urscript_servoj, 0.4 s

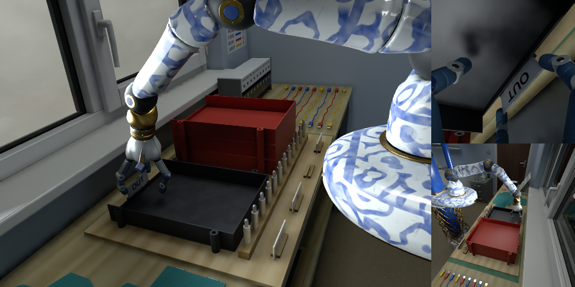R joints -16 69 -22 68 26 36 -11, 688 27 54, 20 -6 -98, 98 2 20, 96, tips 0 -52 147, 51 28 147, -51 26 146. Torso joints 583. Base. Camera 151 642 519, 41 -81 -42, -90 -42 -8
servoj([-0.2779, 1.2009, -0.3783, 1.1863, 0.4568, 0.6313, -0.1928])
rq_move(83)
set_thumb([0.000, -0.052, 0.147])
set_index([0.051, 0.028, 0.147])
set_middle([-0.051, 0.026, 0.146])
set_torso([0.583])
set_base([0.000, 0.000, 0.0000])

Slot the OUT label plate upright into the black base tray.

servoj([-0.2255, 1.2079, -0.3332, 1.1666, 0.4763, 0.6415, -0.2371])
rq_move(109)
set_thumb([0.000, -0.053, 0.147])
set_index([0.046, 0.027, 0.147])
set_middle([-0.044, 0.025, 0.146])
set_base([0.000, 0.000, 0.0002])
